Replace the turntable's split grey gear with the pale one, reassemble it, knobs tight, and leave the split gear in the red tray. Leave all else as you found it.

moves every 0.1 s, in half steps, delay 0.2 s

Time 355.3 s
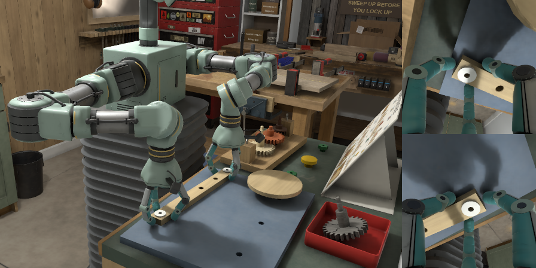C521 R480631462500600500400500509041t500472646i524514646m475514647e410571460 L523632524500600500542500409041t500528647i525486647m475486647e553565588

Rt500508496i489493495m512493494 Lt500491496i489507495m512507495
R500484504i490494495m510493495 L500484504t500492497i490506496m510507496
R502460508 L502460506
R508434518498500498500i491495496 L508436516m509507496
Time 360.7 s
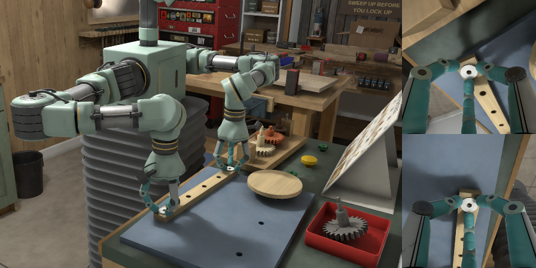C521 R482628464500600500446500584019t500482645i515509645m485509645e412571459 L527628528500600500585500448023t500518645i518490645m483490645e556566592

Rt500498501i500500501m500500501
Rt500501500i497499499m503499499 Lt500497499i496502498m504502498
Rt500496503i503502502m497502502 Lt500499500i497501499m503501499
Rt500494503 Lt500503501i501499501m499499501
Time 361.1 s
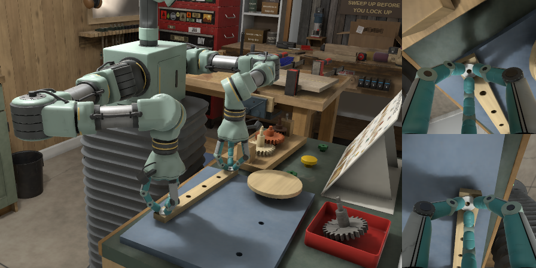C521 R482628465500600500446500584017t500484645i515508645m486508645e412570459 L526628528500600500585500448014t500514644i513493644m486492644e556566592

Rt500493503
Rt500493503 Lm498498501
Rt500496501 Lt500503501i501499501m499499501
R498496502 Lm499499501
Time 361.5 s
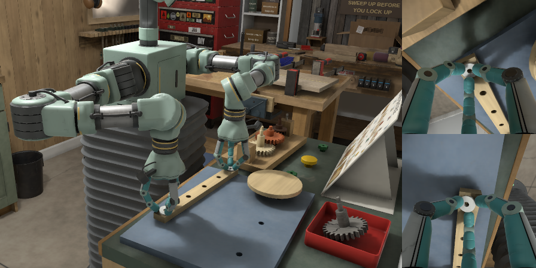C521 R482628465500600500446500584024t500480647i517510647m483510647e412570459 L526628528500600500585500448016t500515644i514492645m485492645e556566592

Lt500505503i503498502m498499502
Rt500501500 Lt500506502
Rt500502499 Lt500506503
Rt500503499 Lt500505502
